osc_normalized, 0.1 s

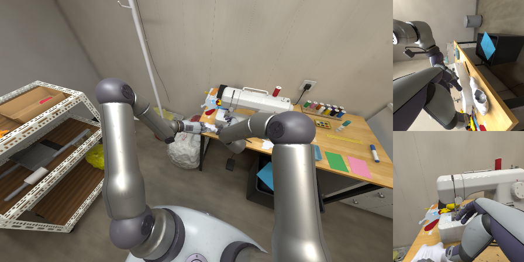R 630 49 836, 47 55 -69, 87 -44 24, 65, tips 17 11 137, 26 92 138, 5 93 137, -16 93 134. L 572 185 830, 84 -10 -54, 5 99 -12, 30, tips 16 -15 137, 26 -87 138, 6 -36 99, -11 -31 88. Camera 43 25 1440, 61 21 -77, 33 -94 0

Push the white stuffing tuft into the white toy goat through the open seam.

done
